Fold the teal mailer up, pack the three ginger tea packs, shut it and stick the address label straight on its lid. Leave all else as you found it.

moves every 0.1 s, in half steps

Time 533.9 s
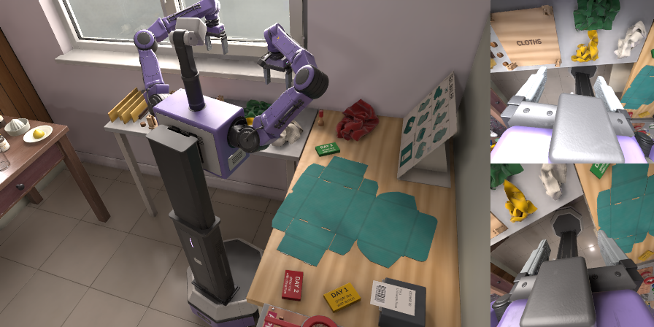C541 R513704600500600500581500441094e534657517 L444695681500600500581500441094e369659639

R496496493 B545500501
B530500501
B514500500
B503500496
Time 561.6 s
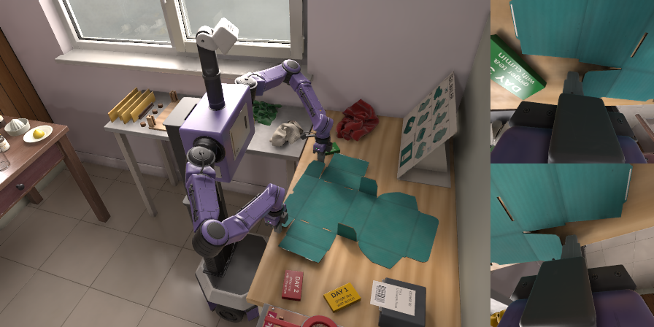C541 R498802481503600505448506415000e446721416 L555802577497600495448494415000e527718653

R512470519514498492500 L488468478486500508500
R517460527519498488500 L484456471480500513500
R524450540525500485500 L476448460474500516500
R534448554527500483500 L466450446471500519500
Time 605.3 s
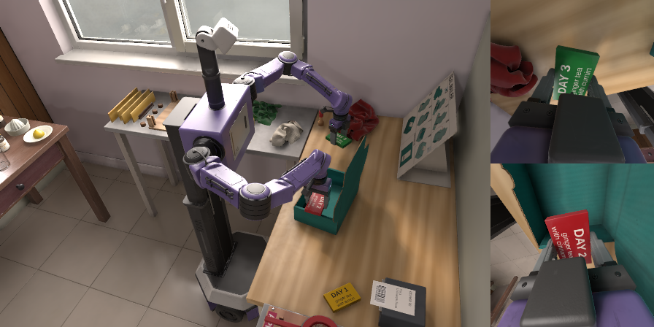C541 R539777493499600499589500454063e484702434 L579784595500600500420500439063e525709655

R566500603501508499500e576510585 L516490491500544500500
R556510590501508499500e565510582 L515490489499544499500
R546530570501508499500e547524565 L516490491500544500500
R530558543 L516490491500546500500
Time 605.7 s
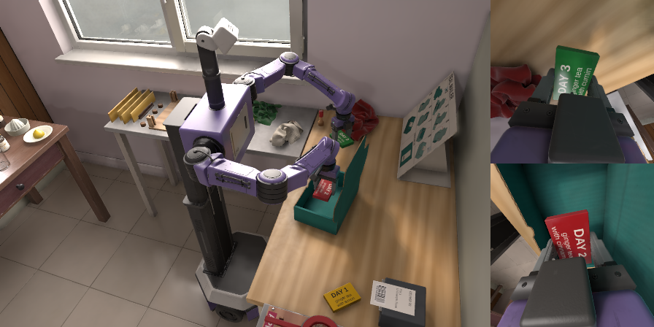C541 R549779510499600500586500450063e497704448 L582783593500600500407500463063e527709654

R519586523 L517488489500546500500
R507610507e511562520 L516490488500546500500
R503616500e506568519 L516490488500544500500
R500592497 L515490489500544500500
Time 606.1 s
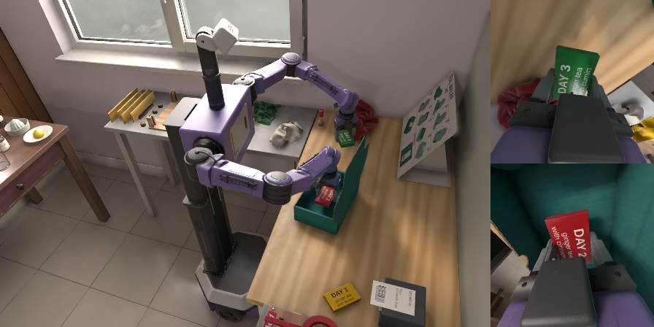C541 R551796514499600500586501449063e500714454 L585781591499600500400500491063e529709651

R500558494 L516490491499544499500
R499528496 L514490492499546499500
L516490491501546499500e510506490
L516488491501546499500e512506489
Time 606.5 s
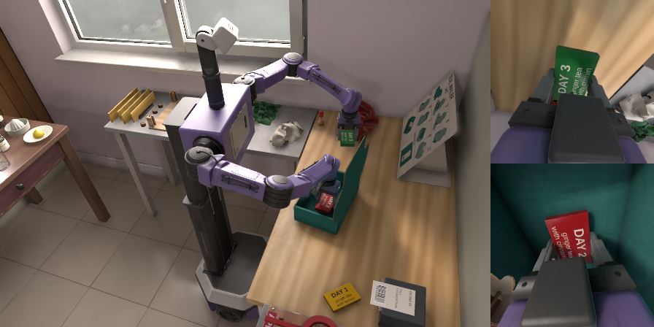C541 R551804514500600500586500449063e500718455 L588779589500600500402500520063e531708649

L516490491500544500500e510506488
L515490489500544500500e510500490
L513492491500542500500e510500488
L510494493500530500500e507500490
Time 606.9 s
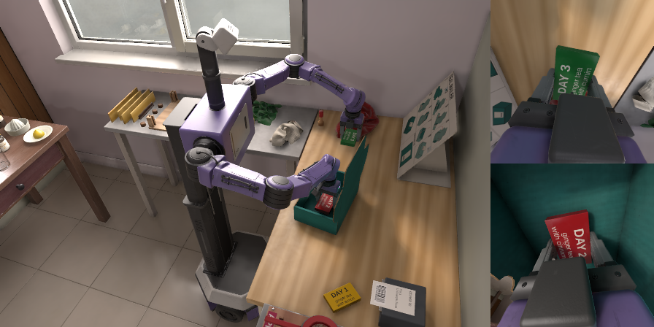C541 R551804514500600500586500449063e500718455 L590777588500600500411500546063e533709647

Le504500496
hold
hold
R500500500500500500523
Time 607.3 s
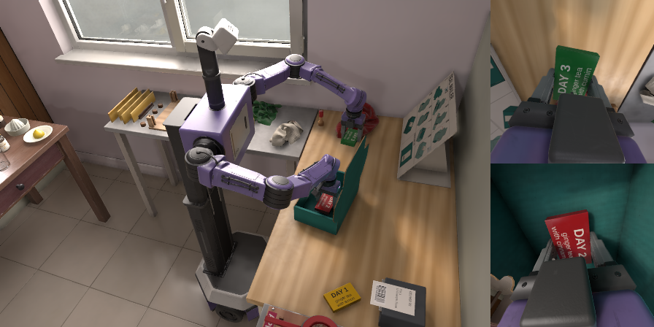C541 R551804514500600500586500449063e500718455 L591777587500600500414500551063e533709646

hold
hold
hold
R500492500
R500454500
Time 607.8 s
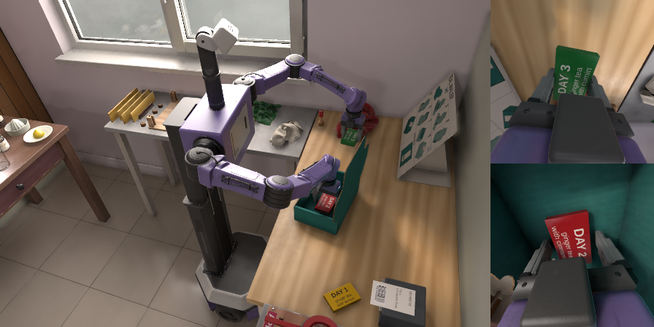C541 R551803514500600500586500449086e500718455 L591777587500600500414500551063e533709646

R499410499e498446486
R499380496e494434479
R493380490500502500500e487438474
R484406477500504500500 Le499506501
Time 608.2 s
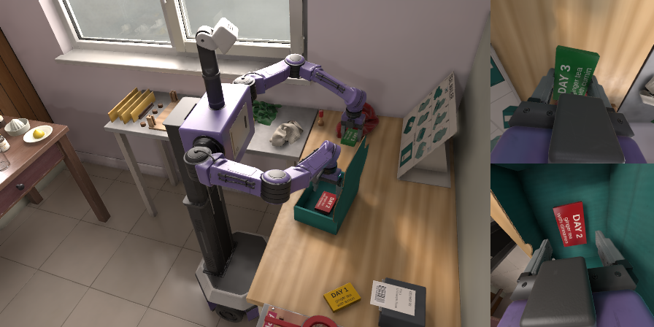C541 R551783513501600500586500448086e498708451 L591777587500600500414500551063e533709646

R473436457499508501500
R454470428499514501500
R441490405499518501500 L496498493
R430502390501520501500e418490409 L476498460
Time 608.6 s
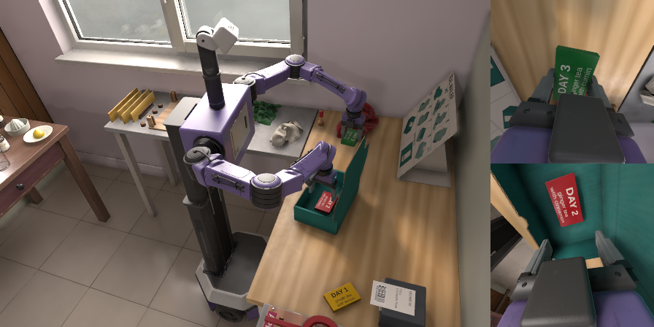C541 R543778500501600500581499441086e491702441 L591777587500600500414500551063e533709646

R428506384501520501500e410502412 L455498419
R429508383501520501500e401506417 L440500392
R431510382499520501500e396504427 L438500383
R435512383499520501500e390506435 L438500383
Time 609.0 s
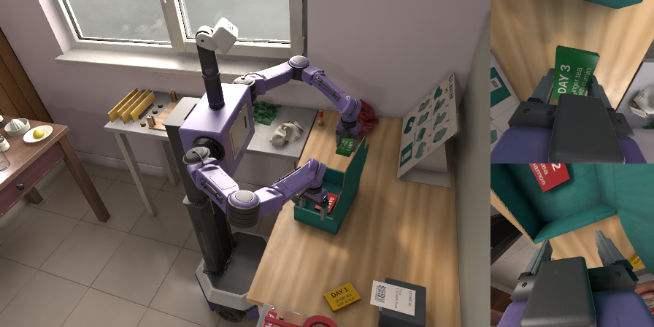C541 R531779479501600500573500432086e474702425 L581777568500600500414500551063e537709640

R439512382499520501500e387510444 L438498383
R445512379499520501500e388514454 L436498385
R455514375499522501500e395516464 L436500385
R482516375499522501500 L436500385
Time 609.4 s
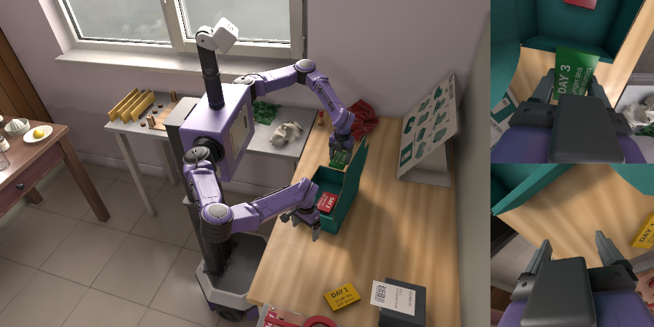C541 R522781458501600500564500423086e454704417 L570777548500600500414500551063e543708628

R511514374499522501500 L437500386e524500409
R541514380499520501500 L439500385e519500406
R556512385499520501500 L440502386e513502406
R566512386500520500500 L442506390e508500403
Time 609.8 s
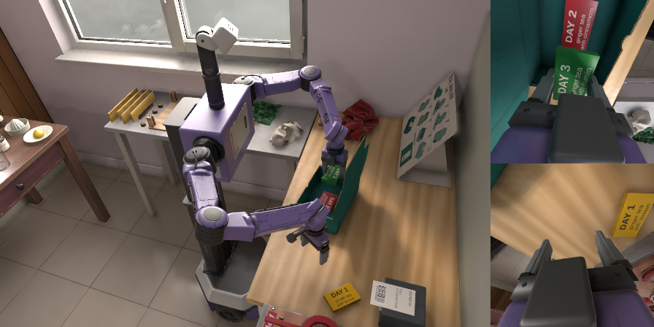C541 R529783437500600500554500416086e450706416 L559777527500600501414500551063e547707611

R566510386500520500500 L444512399e502504405
R566512386499520499500e528506509 L456534423e498518425
R565512388499520499500e560510518 L471560448e496532446
R563516397499518499500e566512521 L487592477e495550469
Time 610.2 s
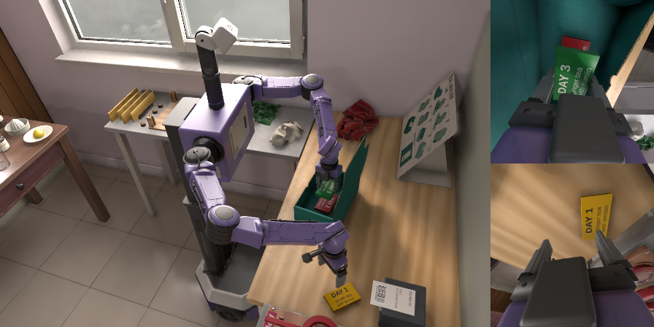C541 R540786416500600501543501410086e458707418 L552784514500600501414500551063e547709596

R557524411497516500500e567520528 L496610493e494564479
R540540441499512499500 L501592501
R522550468499506499500 L501558501
R507542490 L499526501
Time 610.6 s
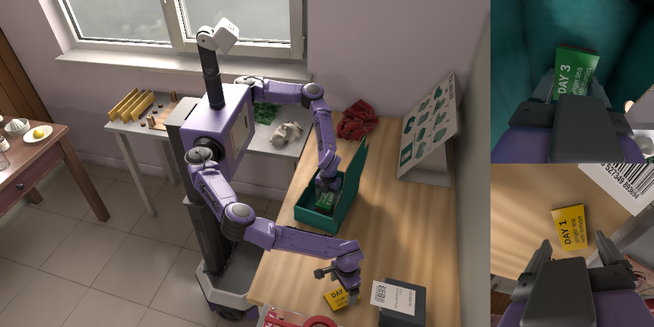C541 R547793406500600501537501407086e468711422 L552799513500600500414500551063e546718593

R501520499
hold
hold
hold
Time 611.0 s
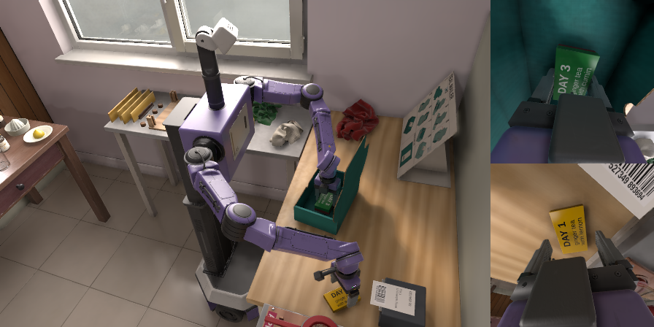C541 R547794406500600500537500407086e469712422 L551799513500600500414500551063e546719593

hold
hold
R499520501500500500505 L500500500500500500522
R500540503 L500492500
R498558504 L500458500
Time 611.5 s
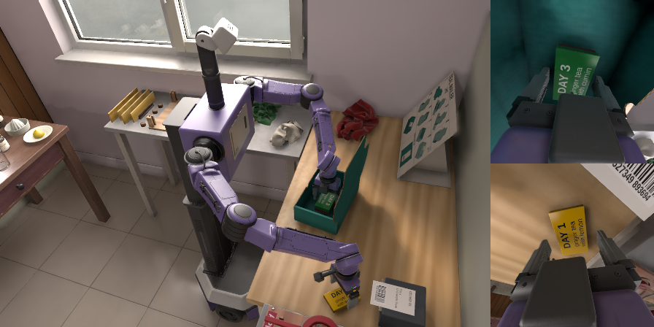C541 R547797406500600500537500407091e470714423 L551799513500600500414500551085e546719593

R501554501 L503418500e507454513
R499538501 L507388507e508442523
L511382517499500501500e507446534
R499502501 L524388535497500503500
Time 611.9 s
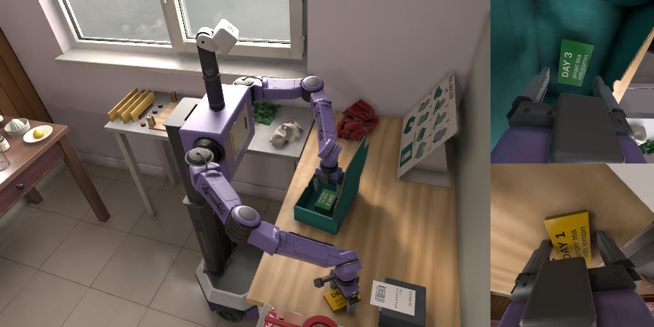C541 R547805406500600500537500407091e471717424 L552783514500600500414500551085e547710597

L536400551496500504500
L549414564494500505500
L556422571491500505500e494476585
L558426574491500505500e492484579
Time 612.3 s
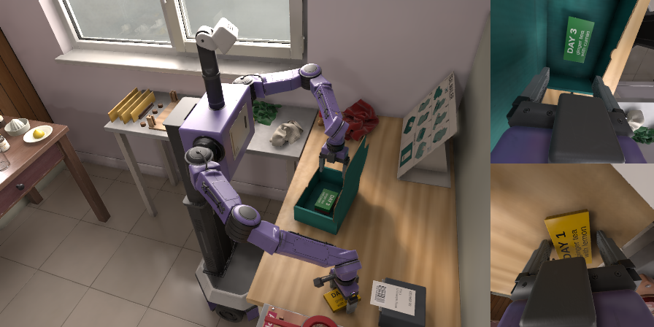C541 R547805406500600500537500407091e472717424 L560766524498600495414500551085e547703609

L557430578491500505500
L555428577493500507500
R500500500 L557428576493500507500
L561428569493500507500
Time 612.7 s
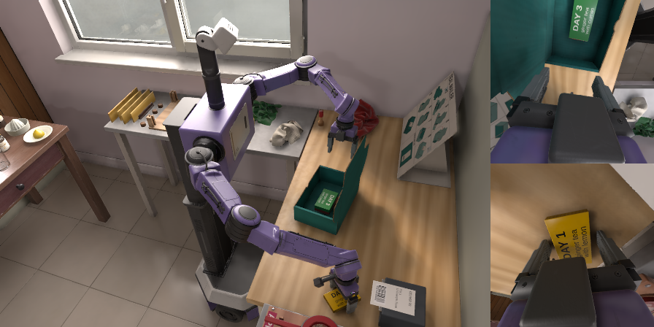C541 R547805406500600500537500407091e472717424 L570753538494599490414500551085e544699622

L566432559493500504500e489488532
L571442532494500503500e499492501
L573454503497500503500e508496468
L582468465499500501500
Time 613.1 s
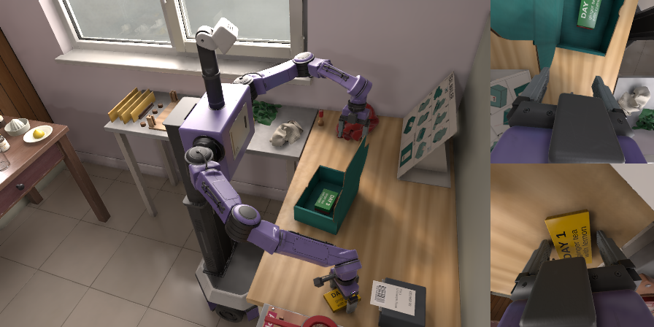C541 R547804407500600500537500407091e472717424 L582742546491599486414500551085e543697624

L581476443
L558488448
hold
L506500495
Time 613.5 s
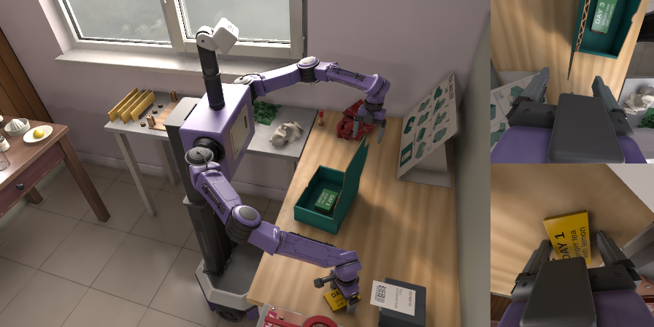C541 R547805406500600500537500407091e472717424 L593739537491599486414499551085e546696610

L500500503499500499500
L500500503
hold
hold
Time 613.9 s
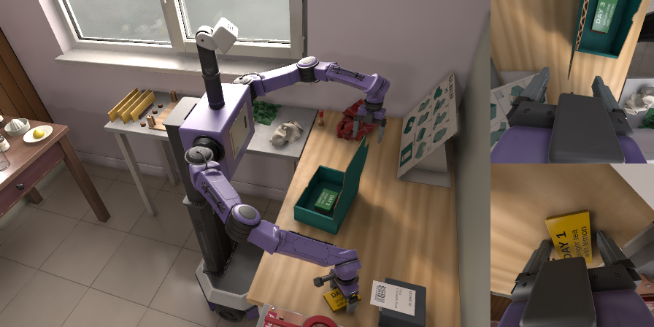C541 R547805406500600500537500407091e472717424 L593739538491598485414500552085e546696610

hold
R500498500500500500468
hold
hold
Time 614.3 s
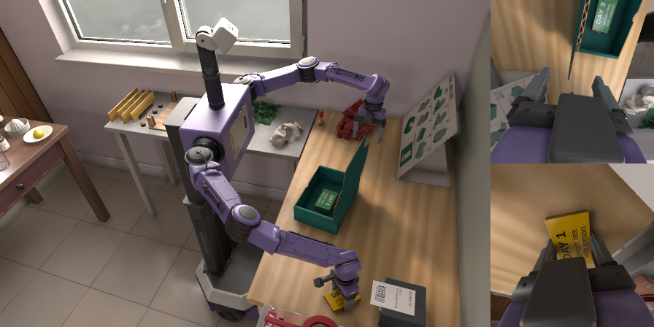C541 R547805406500600500537500407064e472717424 L593739538491599485414500551085e546696610

R500500500
hold
hold
hold
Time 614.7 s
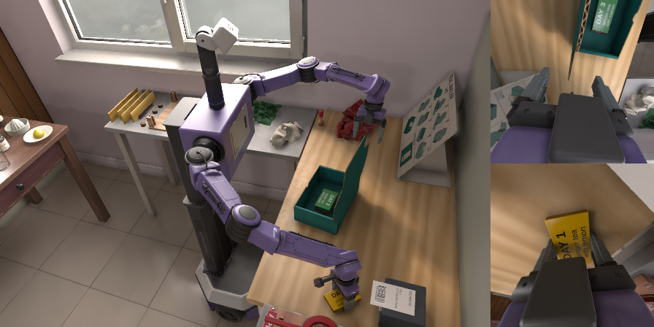C541 R547805406500600500537500407063e472717424 L593739538491599485414500551085e546696610

R497460503500494500500
R494424508500488500500e474470481
R484408526500484500500
R470426550500484500500
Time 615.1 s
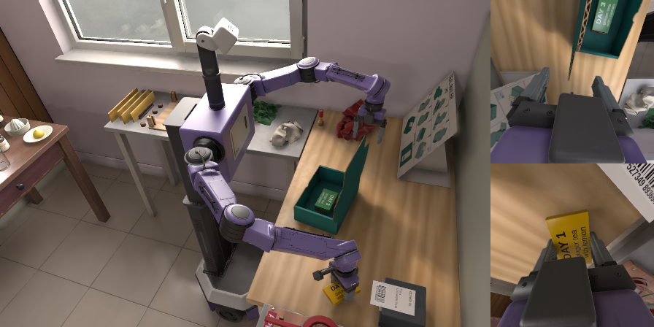C541 R545793409500600500543500410063e467713422 L593739538491599485414500551085e546696610

R456448576500484500500
R444464593501482501500
R438474604501482501500
R437476608501482501500
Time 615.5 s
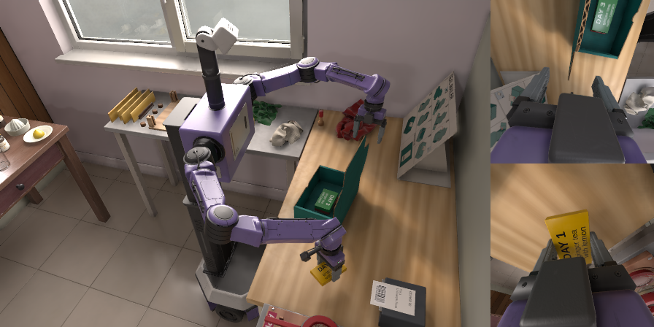C541 R536787425501600500552499415063e457707417 L593739538491599485414500551085e546696610

R437476608501484501500e457492489
R435476610501484501500e462494492
R438476610501484501500e469500493
R442478611501482501500e485494498
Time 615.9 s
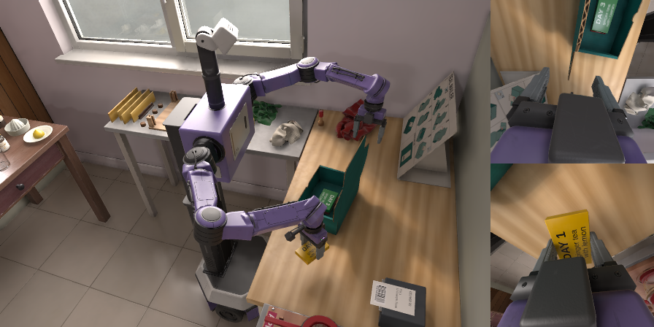C541 R525782444501600500561499420063e449705415 L593739538491599485414500551085e546696610

R465480615501482501500e514490503
R490482619500482503500e549486512
R520484621501482501500
R538488617501482501500
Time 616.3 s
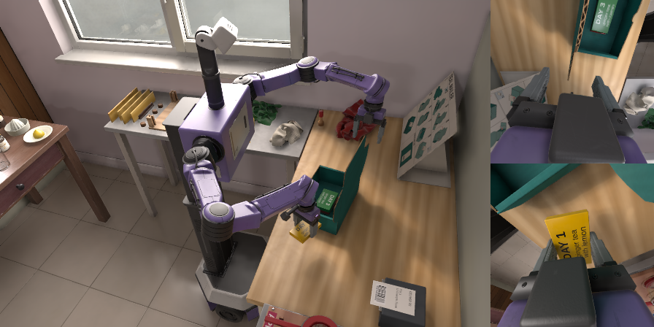C541 R524779464500600500569500428063e455703417 L593739538491599485414500551085e546696610

R551490614501482499500
R556490612500482500500e606490552
R560492611500482500500e601494559
R563494608500484500500e598500567
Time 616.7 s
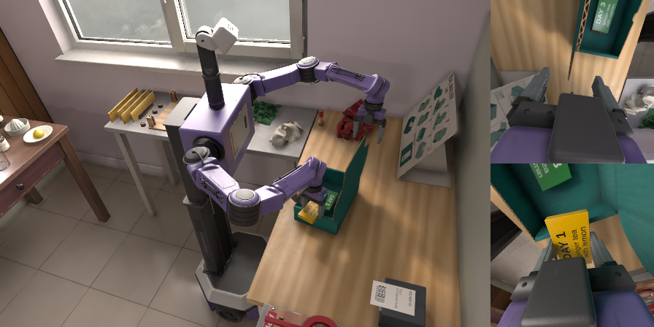C541 R533778484499600499577500436063e474701426 L593739538491599485414500551085e546696610

R567496607501484499500e592504573
R566498606501484499500
R566502606501482499500
R562508598501484499500e569516583
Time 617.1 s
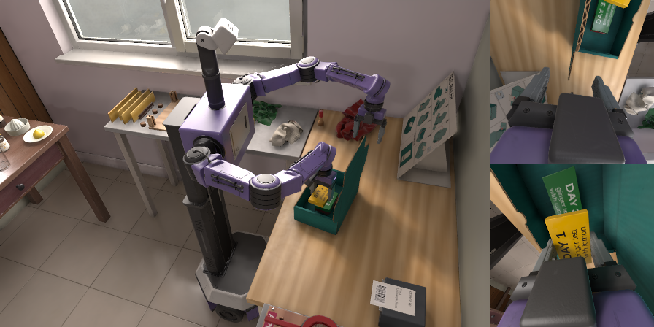C541 R545777503499600500583500444063e490701440 L593739538491599485414500551085e546696610

R551520581501488499500
R538538558501492499500
R522570532
R511594512e512554522
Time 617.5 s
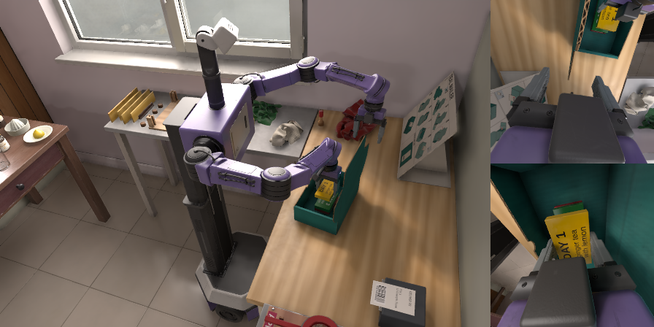C541 R551785514499600500586501448063e499706452 L593739538491599485414500551085e546696610

R501586501501498499500e507552513
R500558497e503536506
R500526497e499516499
R499512499499500499500 L499500501
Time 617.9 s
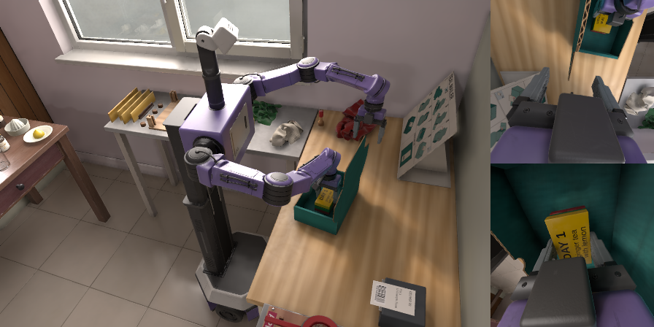C541 R551795514500600500586500449063e500713454 L593739538491599485414500551085e546696610

hold
hold
R500500497
hold
hold
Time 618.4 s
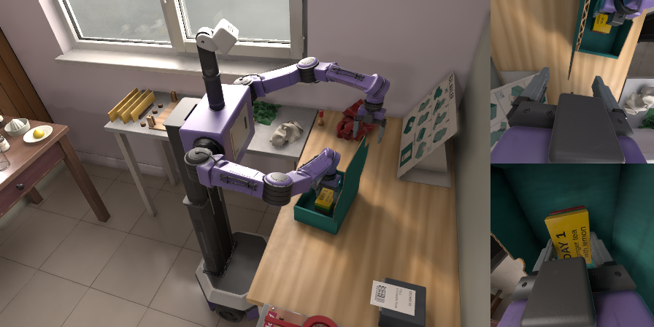C541 R551795513500600500586500449063e499713453 L593739538491599485414500551085e546697610

hold
R500500497
hold
hold
R500500500
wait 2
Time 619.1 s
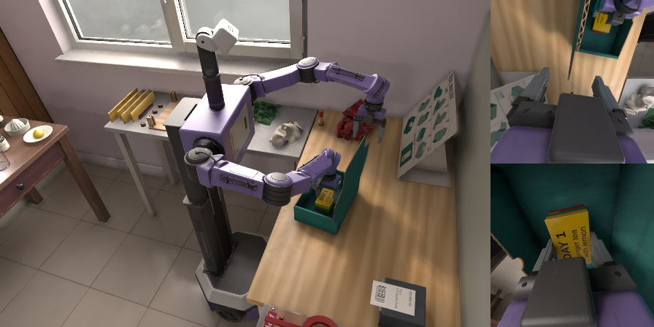C541 R552795513500600500586500449063e499713453 L593739538491599485414500551085e546697610

R500500500500500500522
hold
hold
hold
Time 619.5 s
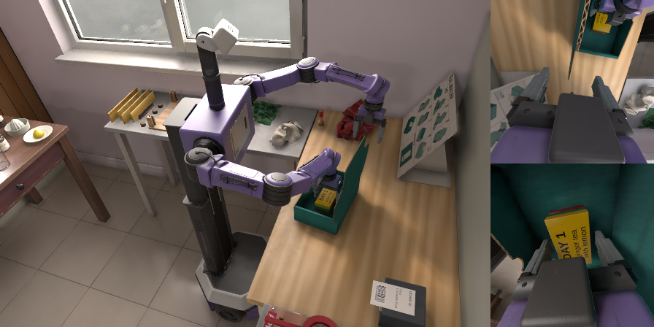C541 R552795513500600500586500449085e499713453 L593739538491599485414500551085e546697610

R500476500
R500432500
R496394490501500499500e487440477
R485380473e470440454
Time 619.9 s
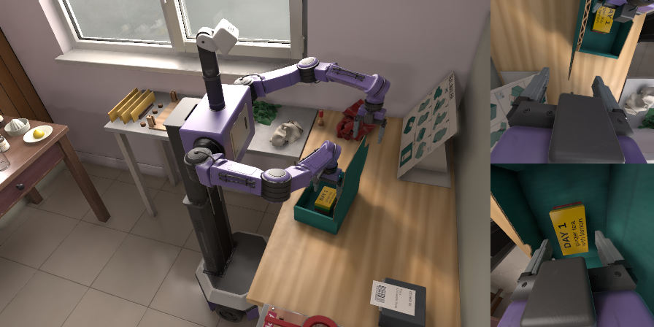C541 R551783512501600500586500449085e499707452 L593739538491598485414500551085e546697610

R474388448506500497500
R466400428507500496500
R459416415510500496500
R455420408510500496500e411470416
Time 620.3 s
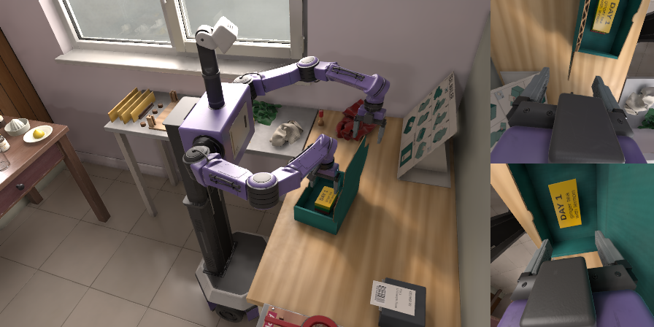C541 R545766500504600505586500449085e489698439 L593739538491598485414500552085e546696611

R455422405510500496500e402480419
R454422406509500495500e401486429
R457420407509500495500e402488439
R461422405510500496500e401492447
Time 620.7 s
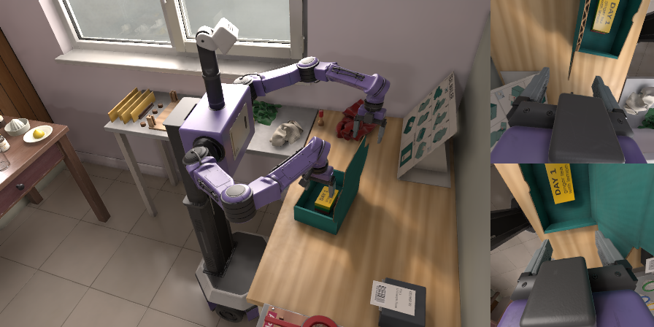C541 R538752483508599511586499449085e471695425 L593739538491599485414500551085e546696610

R479428407509500497500e422496463
R509440418507500499500
R548454431
R584468441
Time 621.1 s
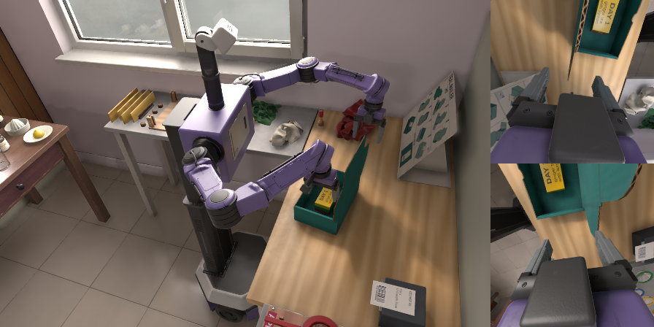C541 R540741469509598515586500449085e461694421 L593739538491599485414500551085e546696610

R586478458
R557490477
hold
R500500497
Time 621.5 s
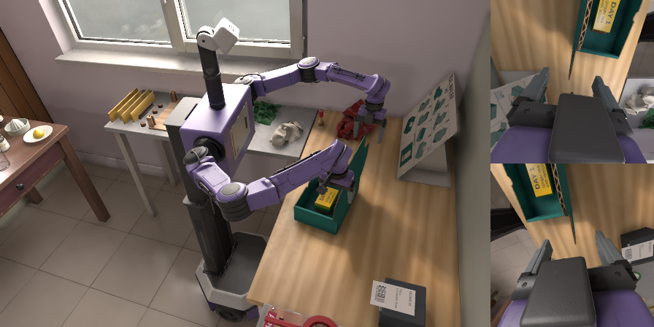C541 R550739465508599515586501449085e468692424 L594739538491598485414500551085e546696610

hold
hold
hold
hold
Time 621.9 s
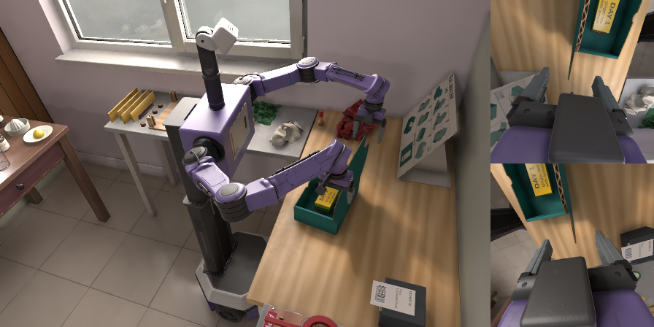C541 R550739465508599515586500449085e468692424 L593739538491599485414500551085e546696610

R503500503
Re501508499
hold
hold
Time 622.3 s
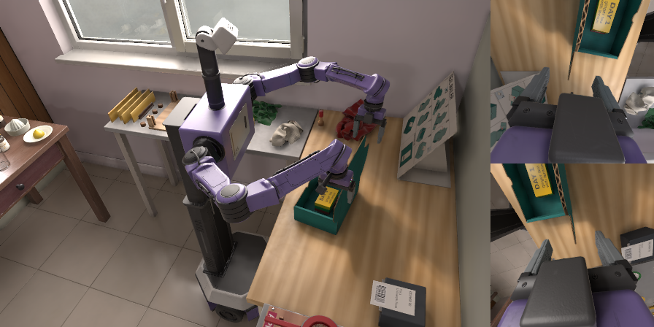C541 R550739465509598515586500449085e468693424 L593739538491599485414500551085e546696610

hold
R501518499500500500460 L504518499500500500460
R504536496500500500460 L507536496500500500460
R504552496500500500460 L507550496500500500466
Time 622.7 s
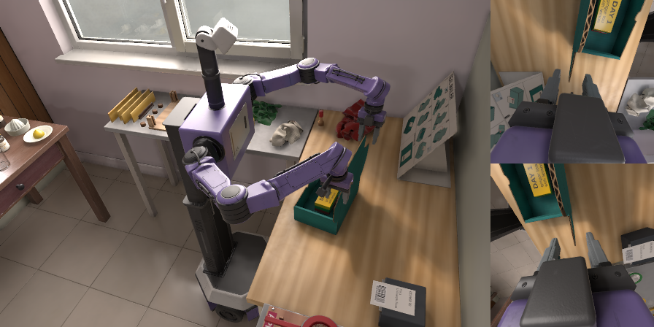C541 R550743465509598515586500449044e469694424 L594743537491599485414500551043e546697610

R504554499500500500487 L504552496
R501552499 L501552499
R500548500 L500548500e504530502
R499532501 L499532501e501522504
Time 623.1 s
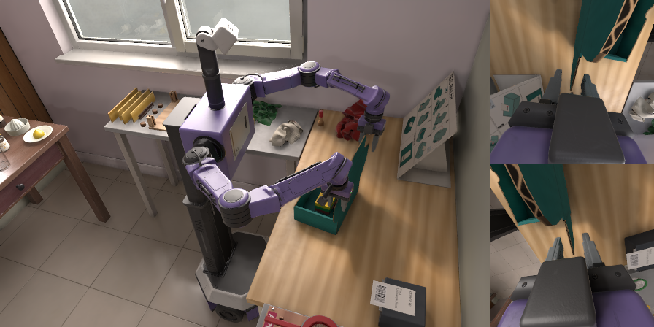C541 R551752464508599515586500449040e469697423 L594752537491598485414500552040e546701610

R499516501 L499516501
hold
L500500500
hold
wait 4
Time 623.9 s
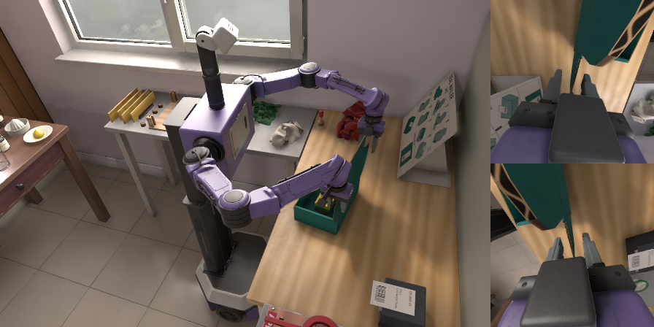C541 R551753465509599515586500449040e469698423 L594753537491598485414500551040e546703611

R497498500
hold
hold
R500500500
hold
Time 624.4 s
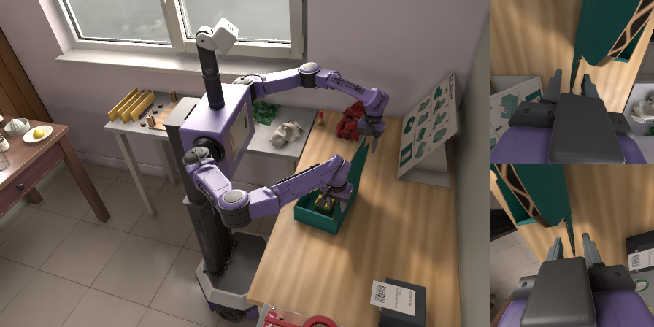C541 R550753465509599515586500449040e469698423 L594753537491598485414500551040e546703610

R500500500500500500460 L500500500500500500460
R500500500
hold
hold
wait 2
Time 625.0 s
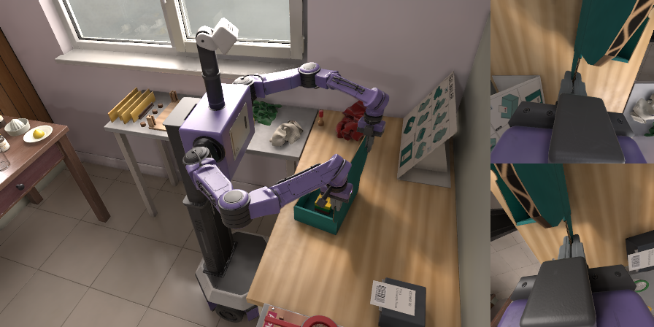C541 R550753465509599515586500449006e469698423 L594753537491598485414500551007e546703610

R504500502500516500500 L500500503500484500500
R508500503500530497500e500500500 L498500504500468500500
R511500506500540497500 L498500507499456499500
R512500508500540497500 L496500507499454499500
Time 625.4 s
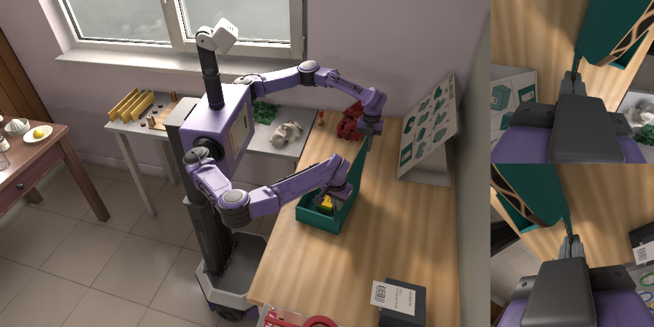C541 R552753465512598513576499435006e469698423 L594753538495599484406501535007e546702613

R514500509500540497500 L497500506499454499500
R515500510500540497500 L496500504499452499500
R515502510499540496500 L496500501496454498500e495494524
R515502513499542496500 L492502500496454498500
